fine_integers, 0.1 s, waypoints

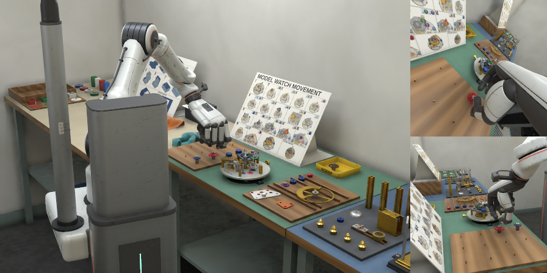R 386 -475 57, -1 -1 -100, -89 -47 1, 8, tips 24 46 154, 25 88 157, 9 62 105, -14 57 94, -30 55 85. Base. Camera -1591 372 872, 87 -36 -34, -38 -92 0
38613,-47535,5651,26815,-16204,-62,770,2412,4573,15448,2508,8788,15660,908,6157,10536,-1384,5716,9379,-2988,5519,8484,0,0,0

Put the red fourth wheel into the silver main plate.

38612,-47388,3176,26959,-16027,-62,789,2413,4591,15417,2502,8817,15635,887,6109,10464,-1393,5666,9333,-3002,5561,8462,6,3,4
